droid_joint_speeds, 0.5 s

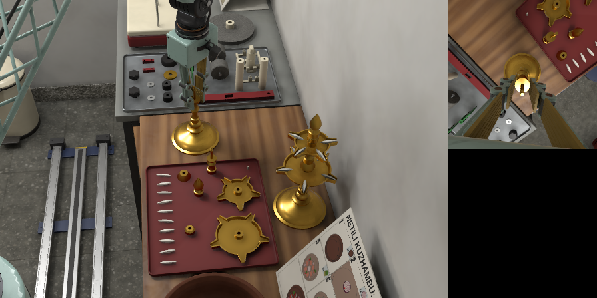R joints 40 46 95 0 39 98, 664 -529 170, 0 0 -100, -67 74 0, 32. Torso joints 220. Camera -563 -461 1283, 67 -9 -74, -11 -99 2

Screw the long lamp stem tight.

[0.00, 0.00, 0.00, 0.01, 0.01, 1.52, 0.85, 0.000]
